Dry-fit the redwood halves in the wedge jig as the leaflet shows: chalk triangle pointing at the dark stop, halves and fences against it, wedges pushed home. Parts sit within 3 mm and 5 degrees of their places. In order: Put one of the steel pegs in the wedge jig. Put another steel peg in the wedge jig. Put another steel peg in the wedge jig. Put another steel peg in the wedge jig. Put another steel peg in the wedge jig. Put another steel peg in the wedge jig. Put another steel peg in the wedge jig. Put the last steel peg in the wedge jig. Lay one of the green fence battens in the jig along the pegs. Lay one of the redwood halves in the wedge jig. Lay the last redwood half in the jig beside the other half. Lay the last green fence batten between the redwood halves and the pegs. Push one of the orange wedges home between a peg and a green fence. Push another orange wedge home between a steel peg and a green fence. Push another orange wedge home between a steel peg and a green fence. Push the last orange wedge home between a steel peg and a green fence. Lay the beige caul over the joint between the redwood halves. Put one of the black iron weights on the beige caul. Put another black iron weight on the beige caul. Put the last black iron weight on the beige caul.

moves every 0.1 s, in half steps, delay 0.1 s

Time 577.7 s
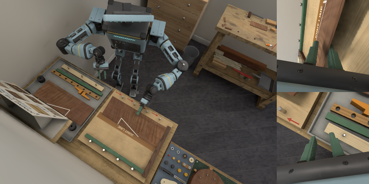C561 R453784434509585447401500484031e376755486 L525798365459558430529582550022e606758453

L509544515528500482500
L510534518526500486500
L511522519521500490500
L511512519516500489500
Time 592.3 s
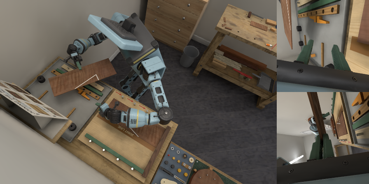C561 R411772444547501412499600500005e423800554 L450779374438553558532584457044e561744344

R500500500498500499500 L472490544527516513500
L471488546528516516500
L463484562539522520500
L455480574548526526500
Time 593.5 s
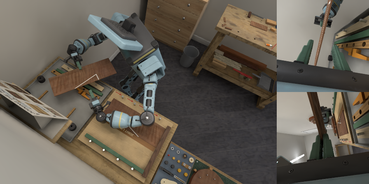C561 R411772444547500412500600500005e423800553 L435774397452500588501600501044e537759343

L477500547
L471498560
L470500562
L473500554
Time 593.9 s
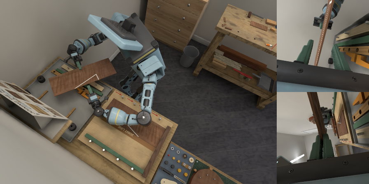C561 R410772444547500412500600500005e423800553 L430774409452500588501600501044e530760344

L477500544
L480500539
L482500536
L489500521
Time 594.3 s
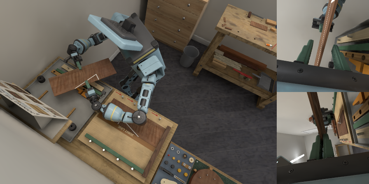C561 R411772444547500412500600500005e423800553 L425774418452500588501600501044e523762346

L496500507
hold
L500500500500500500470
hold
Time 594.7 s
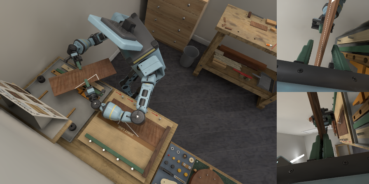C561 R411772444547500412500600500005e423800553 L424774419452500588501600501042e523762346

hold
hold
hold
hold
L501500498500500500486
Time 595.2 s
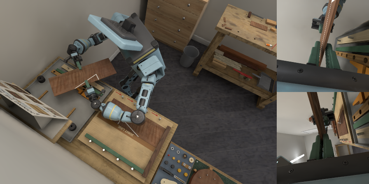C561 R411772444547500412500600500005e423800553 L424774419452500588501600501014e523762346

hold
L500500500
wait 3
R500500500500500500526
hold
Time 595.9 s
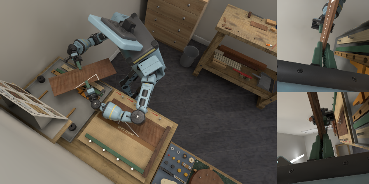C561 R410772444547500412500600500005e423800553 L424774419452500588501600501005e523762346

hold
hold
hold
hold
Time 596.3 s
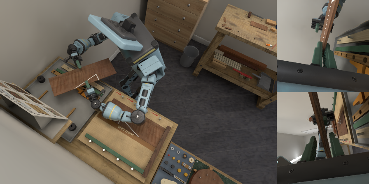C561 R410772444547500412500600500031e423800553 L424774419452500588501600501005e523762346

R494500513
R481500538
R470500562e504488543 L506500490
R469498578e508486555 L518500469
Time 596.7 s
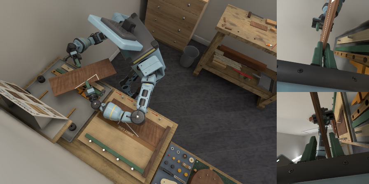C561 R407772452547500412500600500031e424799559 L425774418452500588501600501005e523761346

R496496581e519490564 L518498464
R538494571e535494572 L510498480
R563492564e545494578
R572490562e551496576
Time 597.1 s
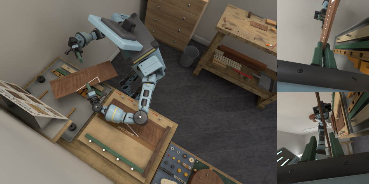C561 R412771468547500412500600500031e431797574 L427774413452500588501600501005e527761345

R575492562e563510561
R575490562e569508556
R566492556e567506547
R555494547e561514527
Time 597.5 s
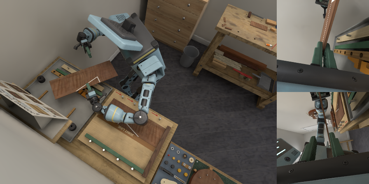C561 R428769481547501412499600500031e445798587 L427774413452500588501600501005e527761345

R537496531
R516498512
hold
R500500500
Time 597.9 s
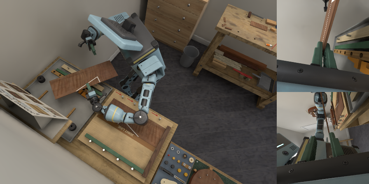C561 R433769485547500412500600500031e451799590 L427774413452500588501600501005e527761345

hold
B499500503
B498502511
B496505523
B494507535
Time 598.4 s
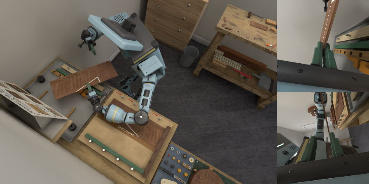C561 R433769483549500413500600500031e448799587 L429774411450500587501600501005e533761345

B492509546
B490510555
B489512563
B488513568
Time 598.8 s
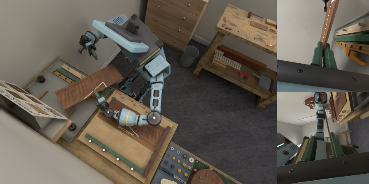C561 R441769468562500421500600500031e439799571 L447774396438500578501600501005e562761346

B487514573
B486514576
B486514576
B487513574
